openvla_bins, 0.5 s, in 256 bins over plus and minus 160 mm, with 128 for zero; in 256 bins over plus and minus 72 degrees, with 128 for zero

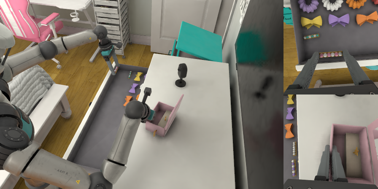R 48 85 976, 32 14 94, 88 34 -34, 5. L -148 -145 1240, 25 71 65, -23 70 -68, 63. Camera 891, -1 -69 -72

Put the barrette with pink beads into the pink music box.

73 126 130 127 115 115 77 146 138 62 127 132 127 169
